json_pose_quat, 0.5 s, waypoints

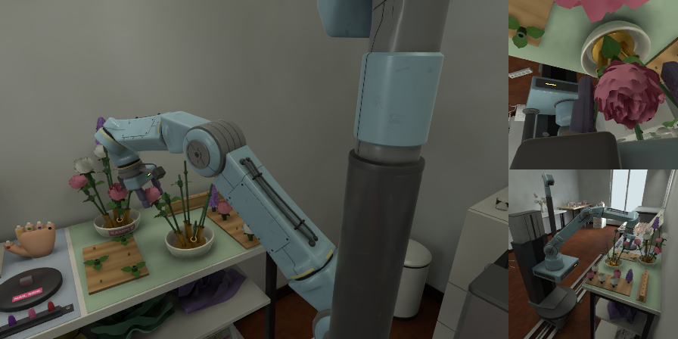R 611 181 155, -15 -23 -96, 65 -75 8, 61. Base. Camera -179 392 534, 76 -55 -35, -59 -81 0
{"arm": {"position": [0.611, 0.181, 0.155], "rotation": [0.084, 0.929, 0.342, -0.114], "gripper": 0.061}, "base": [0.000, 0.000, 0.000]}

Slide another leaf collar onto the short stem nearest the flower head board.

{"arm": {"position": [0.611, 0.191, 0.189]}}
